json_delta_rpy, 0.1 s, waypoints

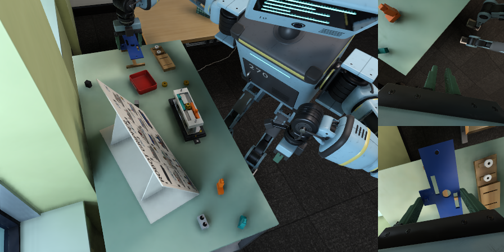R 336 -603 85, 0 1 -100, -89 46 0, 88. L 376 219 129, 0 0 -100, -100 -5 0, 19. Base. Camera 942 231 874, -48 -34 -81, -67 74 9

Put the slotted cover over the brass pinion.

{"right": {"position": {"x": 0.3, "y": 5.7, "z": 0.0}, "rotation": {"roll": -0.1, "pitch": -0.5, "yaw": 0.4}, "grip": 0.71}, "left": {"position": {"x": -0.3, "y": 0.9, "z": -0.9}, "rotation": {"roll": -0.2, "pitch": 0.4, "yaw": -0.4}}}
